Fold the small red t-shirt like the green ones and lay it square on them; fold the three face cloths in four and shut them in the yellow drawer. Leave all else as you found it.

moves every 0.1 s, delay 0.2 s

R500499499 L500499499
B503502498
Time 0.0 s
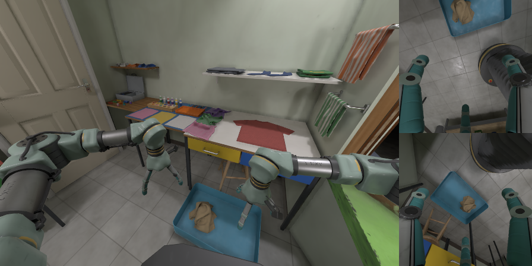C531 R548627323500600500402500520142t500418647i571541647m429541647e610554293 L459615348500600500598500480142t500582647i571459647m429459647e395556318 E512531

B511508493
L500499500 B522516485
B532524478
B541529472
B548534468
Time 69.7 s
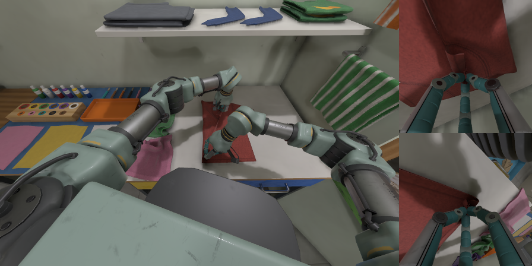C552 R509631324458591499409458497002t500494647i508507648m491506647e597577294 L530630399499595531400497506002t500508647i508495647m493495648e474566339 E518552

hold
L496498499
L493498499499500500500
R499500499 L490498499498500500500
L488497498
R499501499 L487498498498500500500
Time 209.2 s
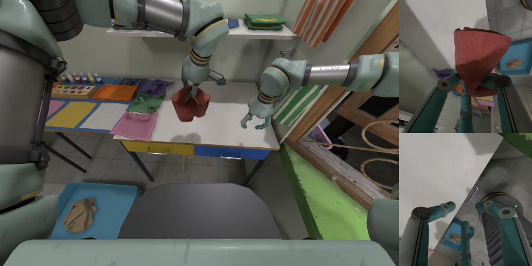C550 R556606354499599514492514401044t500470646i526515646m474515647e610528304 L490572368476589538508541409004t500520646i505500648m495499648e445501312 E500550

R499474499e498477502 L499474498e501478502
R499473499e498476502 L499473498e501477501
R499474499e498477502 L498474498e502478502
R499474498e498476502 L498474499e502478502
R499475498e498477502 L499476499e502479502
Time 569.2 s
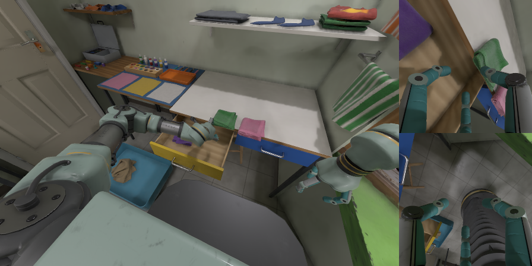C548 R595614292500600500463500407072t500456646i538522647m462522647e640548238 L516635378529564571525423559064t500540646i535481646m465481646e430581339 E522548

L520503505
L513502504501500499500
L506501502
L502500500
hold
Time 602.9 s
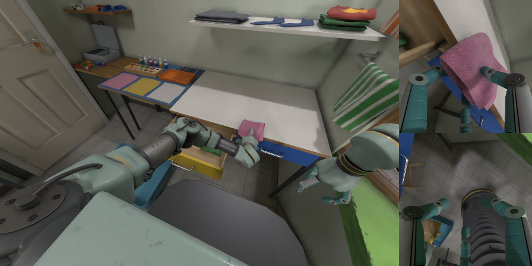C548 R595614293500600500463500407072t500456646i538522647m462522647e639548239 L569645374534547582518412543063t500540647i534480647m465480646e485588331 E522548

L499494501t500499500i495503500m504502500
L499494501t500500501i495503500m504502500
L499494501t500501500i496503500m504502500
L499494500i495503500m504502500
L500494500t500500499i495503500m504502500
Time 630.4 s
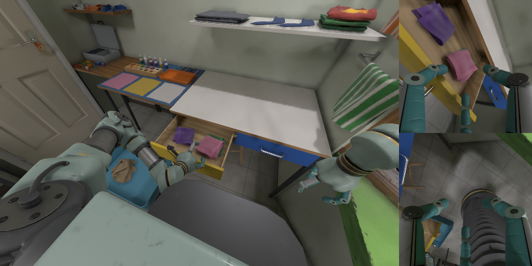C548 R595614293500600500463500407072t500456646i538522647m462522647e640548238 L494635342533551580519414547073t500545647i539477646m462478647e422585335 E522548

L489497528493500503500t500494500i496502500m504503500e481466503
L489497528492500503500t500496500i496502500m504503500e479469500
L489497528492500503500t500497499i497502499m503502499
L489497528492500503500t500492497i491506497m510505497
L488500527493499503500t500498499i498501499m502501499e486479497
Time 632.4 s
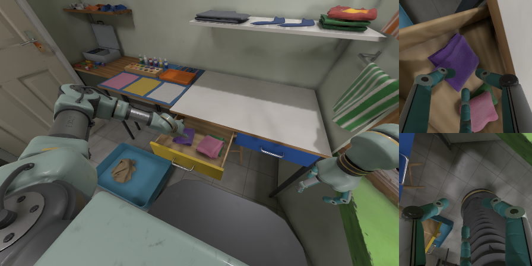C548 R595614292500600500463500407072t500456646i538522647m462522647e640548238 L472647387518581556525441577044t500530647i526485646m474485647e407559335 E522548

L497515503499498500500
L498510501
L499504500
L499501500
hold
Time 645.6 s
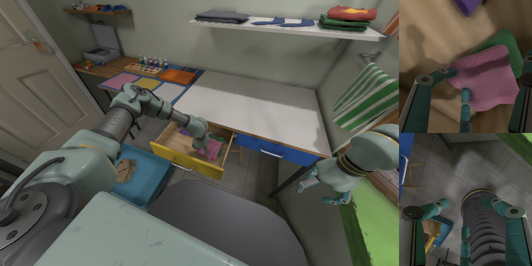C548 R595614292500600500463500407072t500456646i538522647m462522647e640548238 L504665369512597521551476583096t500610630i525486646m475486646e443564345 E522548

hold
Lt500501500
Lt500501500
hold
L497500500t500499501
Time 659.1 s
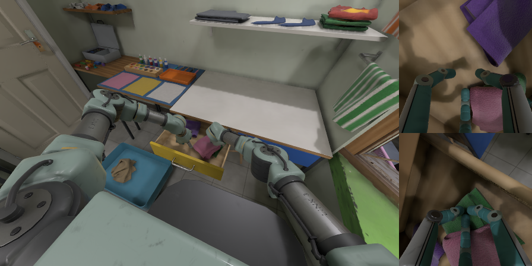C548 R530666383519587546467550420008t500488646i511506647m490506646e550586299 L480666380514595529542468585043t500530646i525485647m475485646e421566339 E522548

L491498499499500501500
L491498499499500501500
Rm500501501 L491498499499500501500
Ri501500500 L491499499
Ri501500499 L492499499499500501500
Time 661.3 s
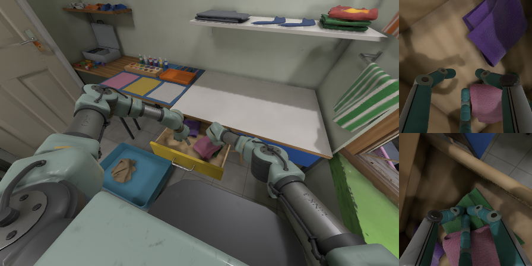C548 R530666383519587546467550420008t500488646i510506647m490506646e550586299 L479659381514595527542470586043t500530646i525485647m475485646e419562339 E522548

L515501498502500499500e516503505
L510505498e509507502
Rm500500501 L506508498e507509501
Ri501500500 L503508498501500500500
L501506498
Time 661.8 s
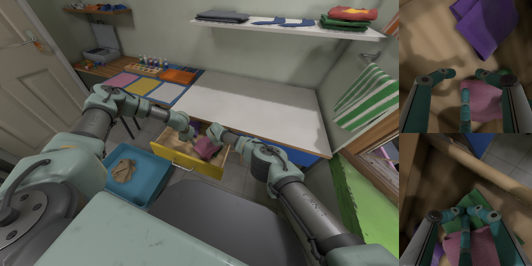C548 R530666383519587546467550420008t500488646i510506647m489506646e550587299 L485660381515594530542467585043t500530646i525485647m475485646e424563341 E522548

L501502498501500500500
hold
hold
hold
hold
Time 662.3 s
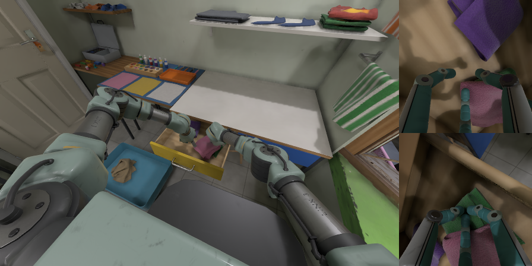C548 R530666383519587546467550420008t500488646i510506646m490506647e550586299 L486663381515594531541466584043t500530646i525485647m475485646e425565341 E522548

L500500499
L500501499
L500504499
Rm500501500 L500505499
L500505498
L501504499
L501502499
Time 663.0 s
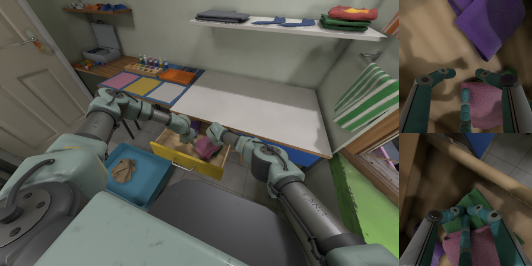C548 R530666383519587546467550420008t500488646i510506646m490506647e550586299 L486664381515594531541466584043t500530646i525485647m475485646e425566341 E522548

L501501499
L500500498
Lm499500501
hold
Ri500500501
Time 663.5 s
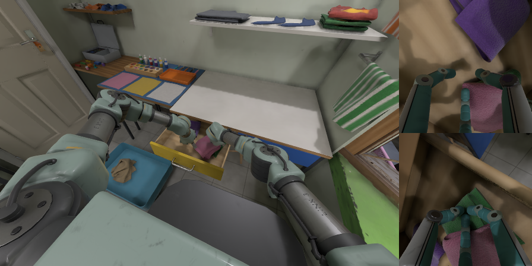C548 R530666383519587546467550420008t500488646i510506646m490506647e550586299 L486666381515594531542466584043t500530646i525485647m475485646e426567341 E522548

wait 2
L501497499
L501496499m499499500
L501493500
Rm499501500 L501493500
L502493502
Ri501501499 L503496502
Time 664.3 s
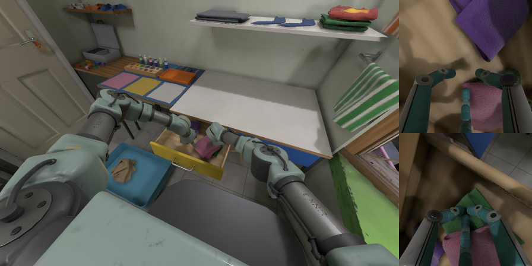C548 R530666383519587546467550420008t500488646i510506647m490506647e550586299 L486665381515594531542466584044t500530646i525485647m474485647e426567341 E522548

L504499502m501500500
L503503501
L501504500
L500504499
L500502499
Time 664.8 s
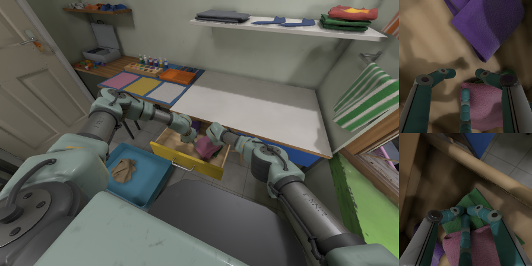C548 R530666383519587546467550420008t500488646i510506646m489506646e550586299 L487665382515594531542466584044t500530646i525485647m474485647e427566341 E522548

Ri500500501 L500501499
L500500499m499500500
hold
hold
Rm500500501
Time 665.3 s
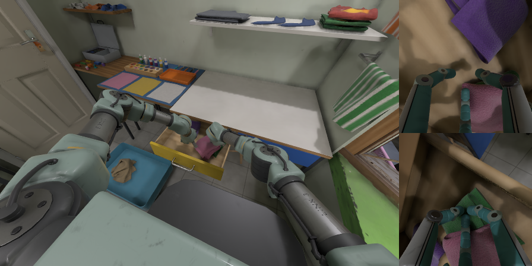C548 R530666383519587546467550420008t500488646i510506647m489506646e550586299 L487666382515594531542466584043t500530646i525485647m474485647e427568341 E522548

Rm500500501
Rm501500500
L499500499
Rm500500499 L498500499
L495500499
L493499499
L492499498499500500500m500499500
Rm499501501 L493499498
Ri501500500 L493498499499500501500
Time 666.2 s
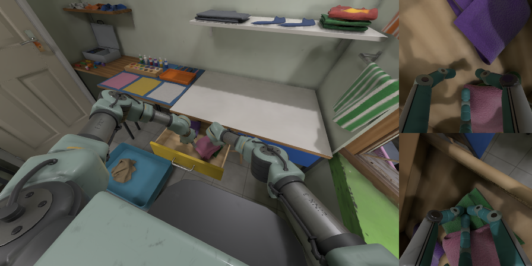C548 R530666383519587546467550420008t500488646i510506647m490505646e550586299 L486667382515594531541466584044t500530646i525485647m474486647e426568341 E522548

L493498499
L493498499
L494499499
L496498499499500500500
L498498499
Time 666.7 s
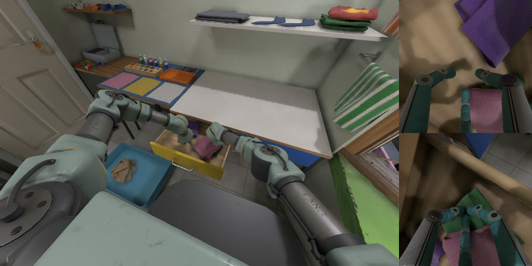C548 R530666383519587546467550420008t500488646i510506646m489506647e550586299 L482667382514595529542467585044t500530646i525485647m474485647e424567340 E522548

L499498499
Ri501501501
hold
hold
R501496498 L500495498
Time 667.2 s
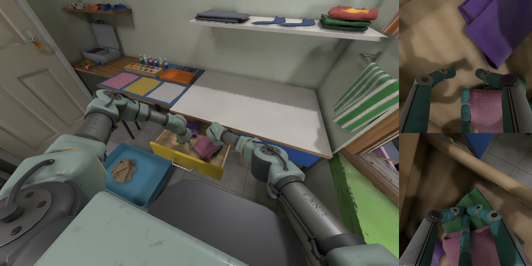C548 R530666383519587546467550420008t500488646i511506647m489506647e550586299 L481667382515595528542468585044t500530646i525485647m474485647e423567340 E522548

R501494498 L500491498
R502491498500501500500 L499486498
R502490498m500501500 L498483498
R502489498501501500500i500499500m501500500 L498482498500500501500
R502489499501501500500 L499482497
R503491500501502500500 L504485497
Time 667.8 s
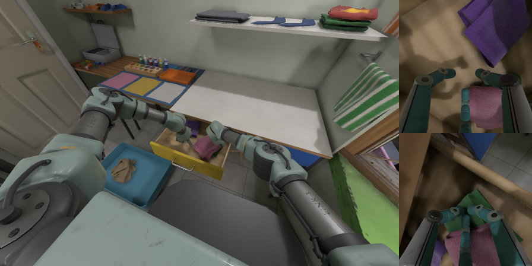C548 R530663383519587546467550420009t500488646i511507647m489506647e552585299 L480663382515595528542468585044t500530646i525485647m474485647e422564340 E522548

R504494501501503499500 L509489497501500500500
R504496501502504499500 L514492498501500499500
R504497502503504499500 L516494497502500499500
R504498502503504499500m499500500 L517495497
R504499502503503499500e487500501 L516498496502500499500
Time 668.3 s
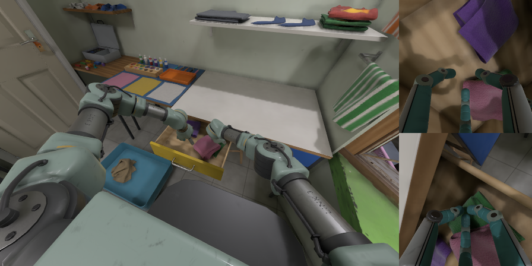C548 R531661384522586547464552422008t500488646i511506647m490506647e552583300 L483658381514595529542468585044t500530646i525485647m474485647e422561340 E522548

R503500500 L512503497
R502502500 L507509497
R502505499 L503513499
R501507498 L502514499
R500506497500501500500 L501513499
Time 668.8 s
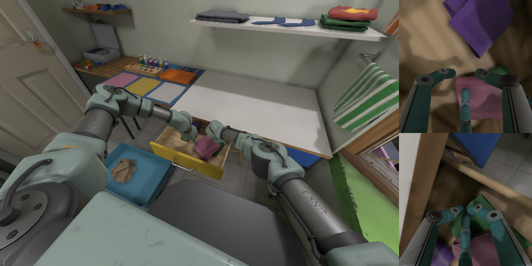C548 R533662386524584549462555425008t500488646i511506647m489506647e549583300 L489659380515594531541465584044t500530646i525485647m474485647e425563341 E522548

R500505497 L501511498
R500503497 L500509498
R501502497 L500506499
L500502499
hold
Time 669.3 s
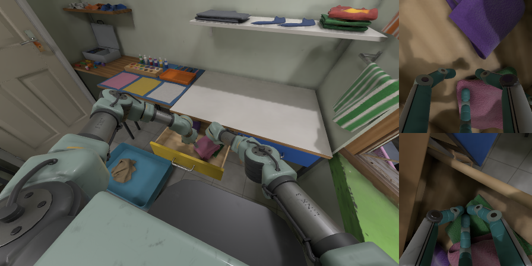C548 R533665386525584548461554426008t500488646i511506647m489506647e545586299 L489665380516594531541465584044t500530646i525485647m474485646e427567341 E522548

hold
Ri499501499 L498500499m500499501
Rm501500500 L496500499
R501498497 L493499499500500501500
L492499499499500501500
L491499500m501498500
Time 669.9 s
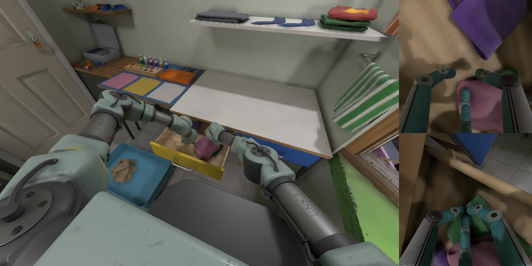C548 R533666386525584549461555426008t500488646i510506646m489506647e544587298 L488666381516594531541465584044t500530646i525485647m474486647e427568341 E522548

Rm500501500 L491499500
L491498500m501498500
Ri500501501 L492498499499500501500
L493498499
L494498499m499500500
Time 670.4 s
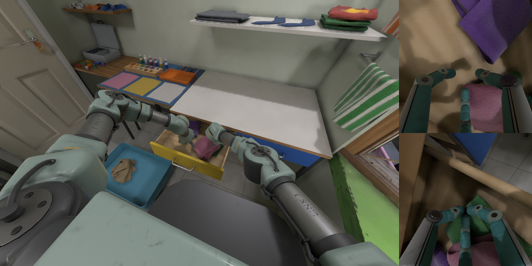C548 R533666386525584549461555426008t500488646i510506646m490506647e544587298 L484666381515594530541467585043t500530646i525485647m475484647e425567340 E522548

L495498499m499501500
L497498499
hold
hold
hold
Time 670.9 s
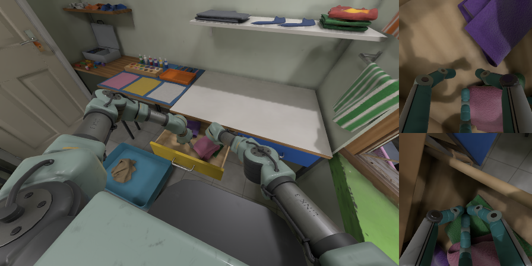C548 R533666386525584549461555426008t500488646i510506647m490506647e544587298 L481666381514595529542468585044t500530646i525485647m474485647e423567340 E522548

R501491497t500492500i508505500m492505500 L499490499t500495500i496503500m505503500
R500484496t500485500i516510499m485510499 L498482499
R500473494500499500500i517510499m485509499 L497472499t500495500e492481500
R499466490499499501500t500492500i509505500m492505500 L497467497501501500500t500496500i496502500m504502500e492479500
R499460488498498501500i502500501m498501501 L499465496502502499500t500495499i494503498m507504498
R498459487497498501500m501499501 L500467496503502498500t500498500i498501500m502501500
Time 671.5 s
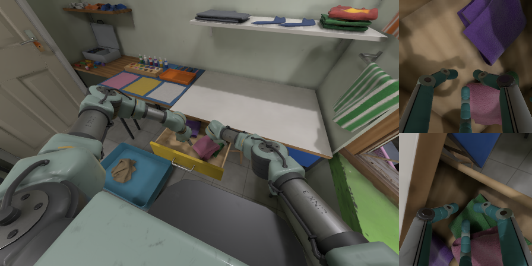C548 R533660385525584549462555425037t500475647i524514646m477514646e550583300 L480660381514595529542468585034t500525646i522488647m478488647e421563340 E522548

R499460485496498502500 L500471496503502498500t500494498i493504497m508504497
R500463482496498502500i499499500 L501473496504502498500t500501501i501500501m499499501
R505467476496498502500 L501475496504502498500
R508471471495498502500 L501478496503502499500
R511474467495498502500 L500481495502502499500t500501500
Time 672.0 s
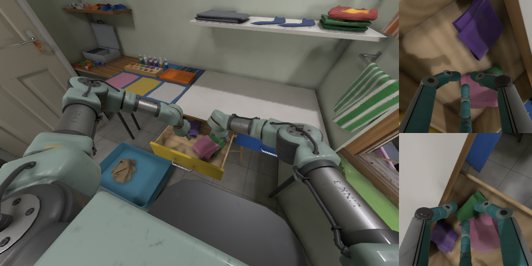C548 R532643379521587545463550422037t500474647i524513647m477514647e564569303 L480646380518593533544462582023t500520646i517490645m484491646e415555338 E522548

R511476466494498503500 L500483495502502499500
R512477466494498503500 L500483495503501498500
R512477466494498503500 L499483496503501498500
R514479466495498502500 L500484496
R516481466495498502500 L500486497502501499500
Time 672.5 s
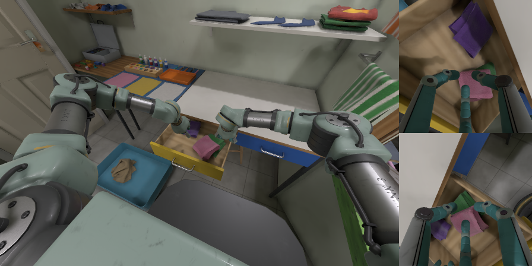C548 R536632364516591539464542417037t500474647i524513647m477514647e579557301 L480638378521591537545458579027t500522646i519489647m482489647e410552336 E522548

R521485467494499502500 L500490497
R524488468493499502500 L500493498
R527491468493500502500 L500495498501500500500
R527492468494500503500 L501495498
R527492468494500503500 L500495498
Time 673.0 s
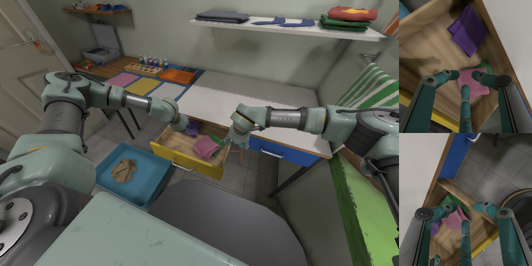C548 R545625349513594531465534413037t500474647i524513647m477514647e594550296 L480634378523590538545456577027t500522646i519489647m481489647e407550335 E522548

R527491468494500503500 L500495499501500499500
R528491469494500502500 L500495499
R528491469494500502500 L500496498
R528492469494500502500 L501495498
R528492468494500502500 L500495498501500500500
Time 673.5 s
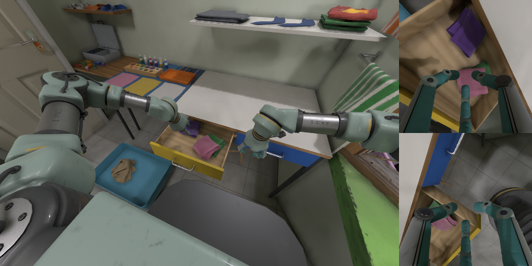C548 R557622335509597522464524410037t500474647i524513647m477514647e608547286 L480632378523589539544454577027t500522646i519489647m481489647e406549334 E522548

R528492468494500502500 L500495498
R527491468494500502500 L500496498
R527492468494501503500 L500496499501500500500
R527492469494500503500 L500496499
R528493469495500502500 L500496499
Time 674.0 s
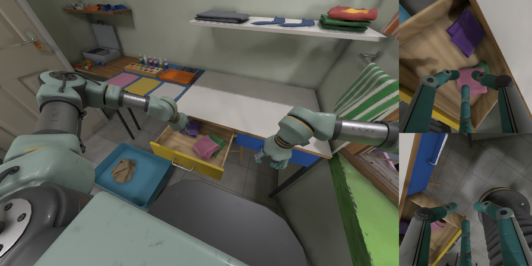C548 R570618321505599513463514408037t500474647i524513647m477514647e621544274 L480631378523589540544453577027t500522646i519489647m481489647e405549334 E522548

R528494469495500501500
R528495468496500501500 L500497499
R528495468496500501500 L500497499
R528495468497500501500
R527495469497500501500
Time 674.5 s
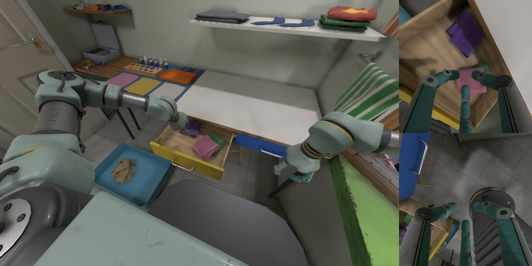C548 R582616307502600506462506408037t500474647i524513647m477514647e631542259 L480630378524588541544453576027t500522646i519489647m481489647e405549334 E522548

R524496471497500502500 L500497499
R521496476497500501500
R516497481
R511497487498500500500
R505498493 L500499499
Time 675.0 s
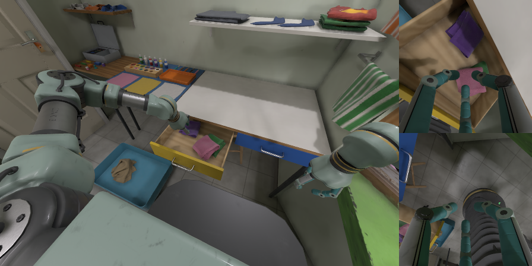C548 R594614294500600502462501407037t500474647i524513647m477514647e638542242 L480629378523588541544453576027t500522646i519489647m481489647e405548334 E522548

R502499497
hold
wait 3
R499499500
R498499501
hold
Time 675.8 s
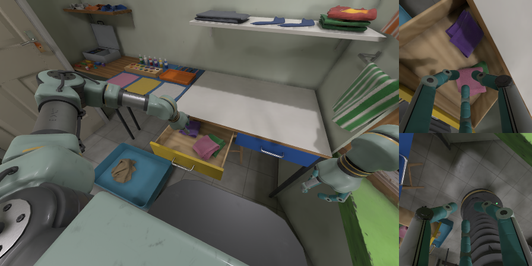C548 R596614292500600500462500407037t500474647i524513647m477514647e640542238 L480629378523588541544453576027t500522646i519489647m481489647e405548334 E522548

hold
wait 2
L501498500501500499500
L502497502502501498500
L505495506503501497500e504499502
L508493511505502495500e504499502
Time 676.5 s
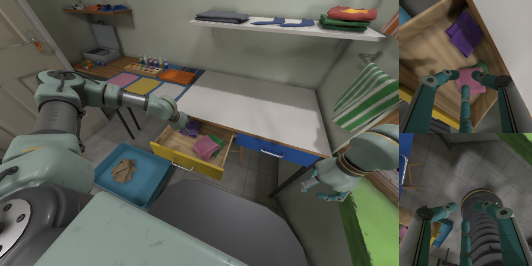C548 R595614292500600500462500407037t500474647i524513647m477514647e639542239 L480629378524588541544452576027t500522646i519489647m481489647e405548334 E522548

Re499498502 L512491516507503493500e503499503
L515488519509505492500e504502502
L518485521510506491500e503501502
L520482522512508489500e503502502
L522479522513510488500e503501502
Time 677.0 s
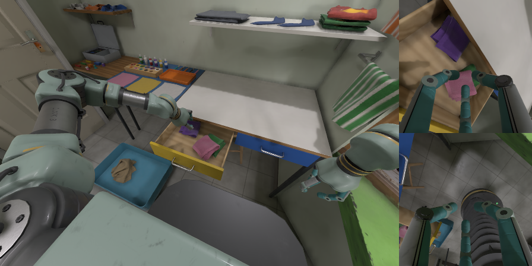C548 R595614292500600500462500407037t500474647i524513647m477514647e639541239 L485625385534581548543441569027t500522646i519489647m481489647e405547334 E522548

R500499499 L524477521514512488500e503503502
L525476518515514489500e503505502
L525475515515516489500e504502502
L524475510515519490500e505502503
L523478503514522492500e503504502
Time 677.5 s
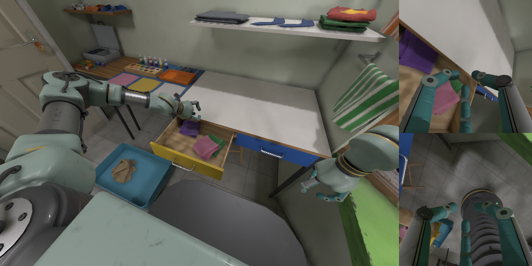C548 R595615292500600500462500407037t500474647i524513647m477514647e639541239 L497616395556562555541422547028t500522646i519489647m481489647e406549334 E522548

L521480497514524494500e504504502
L517487491513525496500
L512493486511527499500
L507499482509527502500e505502503
L502504479508527505500e505503503
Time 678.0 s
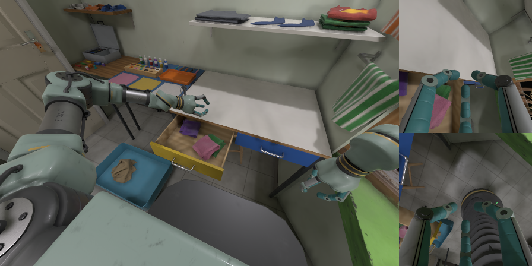C548 R595614292500600500462500407037t500474647i524513647m477514647e639541239 L507607395579545542543411513028t500522646i519489647m481489647e407550335 E522548

L496512477506527508500e504506503
L489517476504526511500e505503503
L482521477502525513500e505503504
L477524479501522514500e505503503
L473525481499520515500e505503503
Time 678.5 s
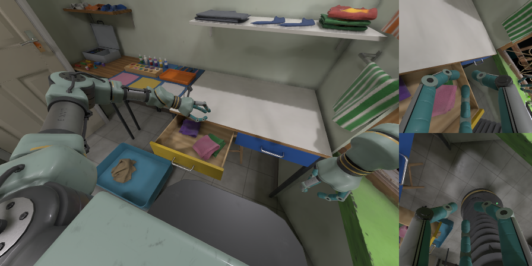C548 R595614292500600500462500407037t500474647i524513647m477514647e639541239 L506612385585551511552416484028t500522646i519489647m481489647e408550336 E522548

Re499501503 L470524483498518516500e506503503
Re500501502 L468522486498516517500e506503503
L467520488498513517500e505502503
Re500498501 L469518490497511516500e505503503
L471515492497508514500e505502503
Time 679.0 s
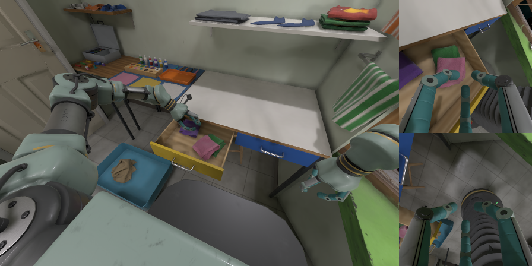C548 R595614292500600500462500407037t500474647i524513647m477514647e639542239 L493624377570570486564430468028t500522646i519489647m481489647e409552336 E522548

Re499498503 L475510494497507512500e505502503
L478508495498505510500
L484505497498504507500
L489504497499502505500
hold
